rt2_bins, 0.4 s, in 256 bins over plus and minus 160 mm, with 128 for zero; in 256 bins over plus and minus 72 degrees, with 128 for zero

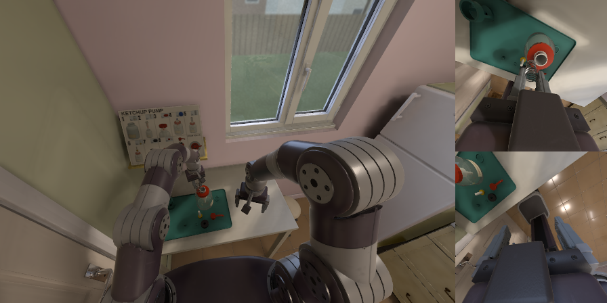R 319 -131 396, 0 1 -100, -33 -94 -1, 94. L 547 111 255, -2 1 -100, 32 -95 -1, 24. Base. Camera 26 -9 979, 73 -7 -68, -10 -99 0

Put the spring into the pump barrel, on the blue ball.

0 128 128 128 128 128 128 0 140 116 122 128 127 140 255 128 128 128
